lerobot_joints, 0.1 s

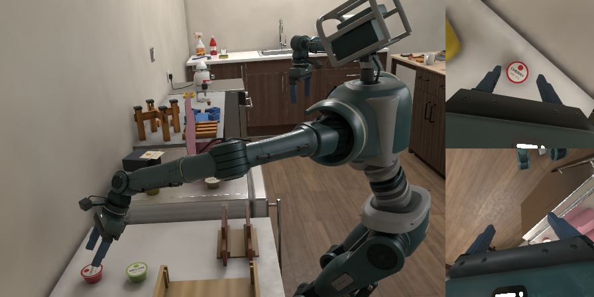R joints 135 54 -107 116 -58 97 -120, 353 -221 298, 0 0 -100, 0 100 0, 110. L joints 100 70 -122 58 -106 54 64, 497 710 75, 24 50 -83, 90 -43 1, 75. Torso joints 346. Base. Camera -329 1169 671, 58 -73 -35, -80 -60 -7
{"right_j1.pos": 135.3, "right_j2.pos": 54.4, "right_j3.pos": -106.7, "right_j4.pos": 116.5, "right_j5.pos": -57.9, "right_j6.pos": 97.5, "right_j7.pos": -119.7, "right_grip.pos": 100, "left_j1.pos": 99.9, "left_j2.pos": 69.8, "left_j3.pos": -121.9, "left_j4.pos": 58.3, "left_j5.pos": -106.1, "left_j6.pos": 53.7, "left_j7.pos": 64.3, "left_grip.pos": 68, "t1.pos": 345.7, "forward.pos": 0.0, "left.pos": 0.0, "turn_left.pos": 0.0}

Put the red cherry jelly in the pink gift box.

{"right_j1.pos": 135.3, "right_j2.pos": 54.3, "right_j3.pos": -106.7, "right_j4.pos": 116.4, "right_j5.pos": -57.9, "right_j6.pos": 97.4, "right_j7.pos": -119.7, "right_grip.pos": 100, "left_j1.pos": 97.5, "left_j2.pos": 68.8, "left_j3.pos": -121.7, "left_j4.pos": 56.1, "left_j5.pos": -104.8, "left_j6.pos": 51.7, "left_j7.pos": 63.8, "left_grip.pos": 65, "t1.pos": 345.7, "forward.pos": 0.0, "left.pos": -0.1, "turn_left.pos": 0.0}
